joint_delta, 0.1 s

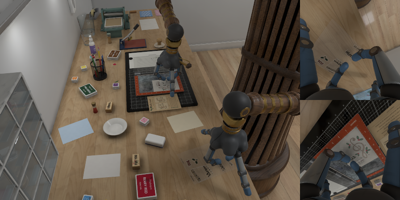R joints 79 62 -132 128 33 -83 91, 412 -292 32, 11 -11 -99, 90 -41 14, 6, tips 0 -12 164, 137 0 165, 0 14 164, -138 0 165. L joints 65 14 -72 106 14 -110 -3, 566 263 36, 0 0 -100, -97 24 0, 21, tips 0 21 163, 146 0 158, 0 -20 162, -142 0 161. Torso joints 426. Base. Camera 1074 587 809, -41 -65 -64, -83 56 -5

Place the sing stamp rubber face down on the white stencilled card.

R500500500500500500500494t500502498m500496498r496500496 L508496493502495505483497t500499499i498500502m500501500r499500499 B500500500
